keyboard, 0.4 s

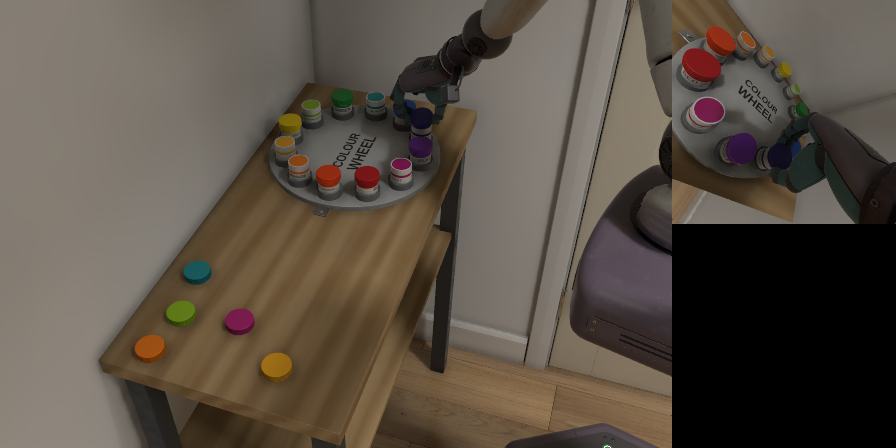R 122 773 1157, 11 96 25, -91 -1 41, 35, tips 14 22 124, 23 71 125, 6 72 125, -10 42 56, -22 42 51. Base. Camera 848, -3 66 75, 100 4 0

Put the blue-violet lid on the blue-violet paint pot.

> a1 f6 x15
